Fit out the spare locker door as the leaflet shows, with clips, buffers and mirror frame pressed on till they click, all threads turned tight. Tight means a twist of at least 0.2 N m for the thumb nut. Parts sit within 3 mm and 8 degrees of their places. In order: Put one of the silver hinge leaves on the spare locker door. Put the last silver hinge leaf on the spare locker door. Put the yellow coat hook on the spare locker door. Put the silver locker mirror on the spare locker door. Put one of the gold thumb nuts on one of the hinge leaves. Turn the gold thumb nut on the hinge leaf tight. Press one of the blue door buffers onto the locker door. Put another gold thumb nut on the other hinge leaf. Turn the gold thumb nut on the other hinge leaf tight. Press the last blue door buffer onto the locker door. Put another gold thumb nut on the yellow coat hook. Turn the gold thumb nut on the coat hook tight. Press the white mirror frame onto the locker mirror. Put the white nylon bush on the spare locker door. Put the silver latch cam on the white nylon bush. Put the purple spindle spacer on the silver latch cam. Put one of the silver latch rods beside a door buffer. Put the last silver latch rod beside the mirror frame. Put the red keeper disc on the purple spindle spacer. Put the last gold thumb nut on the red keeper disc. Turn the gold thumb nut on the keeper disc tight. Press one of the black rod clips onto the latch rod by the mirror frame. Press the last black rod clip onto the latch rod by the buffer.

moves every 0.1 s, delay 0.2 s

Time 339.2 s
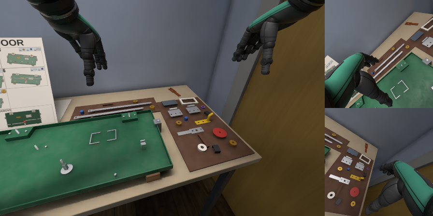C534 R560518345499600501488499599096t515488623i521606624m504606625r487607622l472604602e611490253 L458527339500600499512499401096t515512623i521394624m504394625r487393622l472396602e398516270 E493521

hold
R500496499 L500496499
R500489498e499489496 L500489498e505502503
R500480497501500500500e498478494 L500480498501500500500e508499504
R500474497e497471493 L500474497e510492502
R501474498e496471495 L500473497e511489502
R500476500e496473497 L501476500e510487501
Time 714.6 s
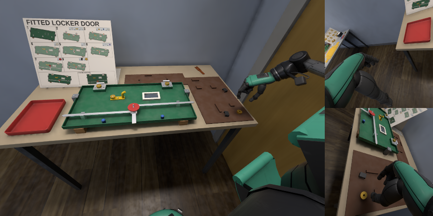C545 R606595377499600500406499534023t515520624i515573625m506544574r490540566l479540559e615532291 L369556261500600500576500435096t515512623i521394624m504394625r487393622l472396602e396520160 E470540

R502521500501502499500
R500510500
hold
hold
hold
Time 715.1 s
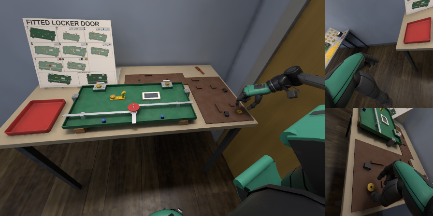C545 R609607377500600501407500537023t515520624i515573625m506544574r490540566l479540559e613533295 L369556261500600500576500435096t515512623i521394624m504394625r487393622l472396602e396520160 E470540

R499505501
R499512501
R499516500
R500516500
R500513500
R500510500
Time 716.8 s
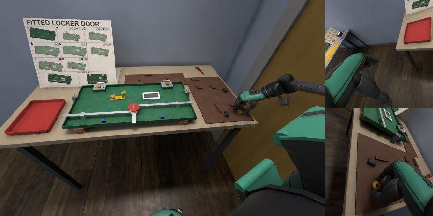C545 R608616377500600501407500537014t515526624i515566626m506544574r490540566l479540559e611534299 L369556261500600500576500435096t515512623i521394624m504394625r487393622l472396602e396520160 E470540

Rt501502499i501496499
R500501500t501506498i501493497m500500498r500500498l500500499
Rt501511497i502489496m500500497r500500497l500500497
R500501500t501512497m500500497
R500501499m500500497r500500497l501500498
R500501499m500500497r499500497l501501498
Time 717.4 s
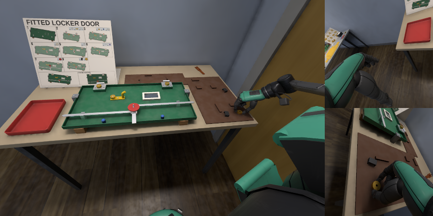C545 R608616377500600501407500537011t515527624i515563625m506544573r491540564l479540558e611534299 L369556261500600500576500435096t515512623i521394624m504394625r487393622l472396602e396520160 E470540

Rm500500497l500500498
R500502500m500500497r500500497l500500498
hold
R500501500t501510498m500500497r500501497l500501498
R500501500499500500500
Rm500500497r500501498l500501498
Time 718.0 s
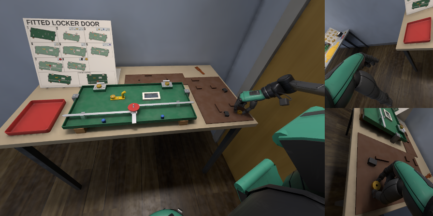C545 R608616377500600501407499537011t515528624i516563625m507544567r490540559l479540554e611534299 L369556261500600500576500435096t515512623i521394624m504394625r487393622l472396602e396520160 E470540

hold
hold
R500491500t501511497m500501499r499501499l500501499
R500480499
R500466499
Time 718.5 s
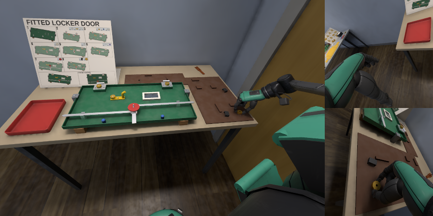C545 R608616377500600500407500537011t515528624i516563625m507544564r490541557l478541551e610534299 L369556261500600500576500435096t515512623i521394624m504394625r487393622l472396602e396520160 E470540

R498456499500499500500
R490451500
R480455499500498500500
R465470498
R453486497499498500500
